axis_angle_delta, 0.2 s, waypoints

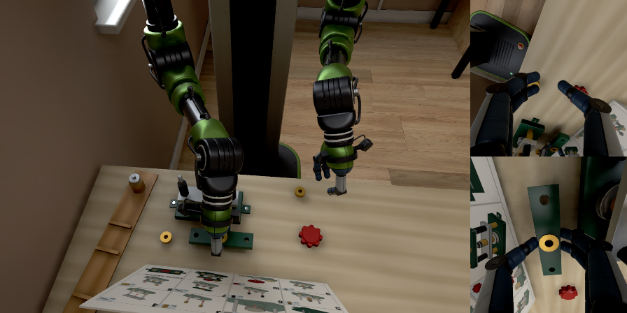R 510 -28 798, 0 0 -100, -100 1 0, 30, tips 0 -23 145, 12 24 146, -12 24 146. L 360 219 838, 0 0 -100, 93 38 0, 28, tips 0 23 145, 12 -22 146, -12 -22 147. Base. Camera 817 53 1542, -59 -8 -80, -10 99 -2

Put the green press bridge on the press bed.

right position: -1.6 -0.5 6.1; rotation: 0.90 0.42 0.09 0.1; gripper: 1.5; thumb: 0.0 2.5 -1.0; index: 0.0 -2.0 -0.7; middle: 0.0 -2.1 -0.7
left position: 0.0 0.0 0.0; thumb: 0.0 0.0 0.0; index: 0.0 0.1 0.0; middle: 0.0 0.0 0.0
base: 0.0 0.0 0.0
